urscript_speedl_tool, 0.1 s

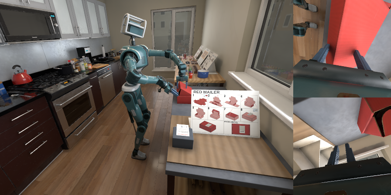R 238 490 1106, 78 63 -7, 20 -14 97, 20. L 332 511 1319, 4 100 -1, 98 -4 -18, 75. Base. Camera 648, -2 42 91, 100 6 0

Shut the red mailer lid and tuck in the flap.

speedl(in_tool([0.000, 0.000, 0.000, 0.00, 0.00, 0.00]), a=5) # right
rq_move(208) # right
speedl(in_tool([0.002, 0.000, 0.019, -0.07, 0.00, -0.01]), a=5) # left
rq_move(86) # left
set_base([0.000, 0.000, 0.00])
